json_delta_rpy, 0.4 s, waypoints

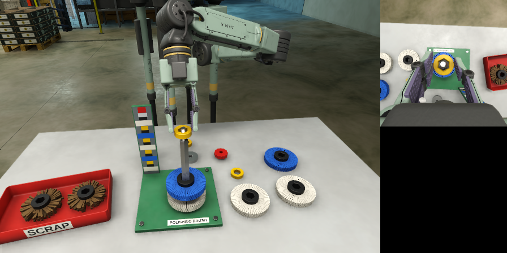R 653 -425 269, 43 -25 -87, -49 -87 0, 41. Base. Camera 1049 -675 563, -69 47 -54, 58 82 -3

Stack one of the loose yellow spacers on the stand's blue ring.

{"arm": {"position": {"x": 0.3, "y": 0.1, "z": -76.4}, "grip": 0.26}, "base": {"forward": -0.1, "left": 0.1, "turn_left": 0.0}}
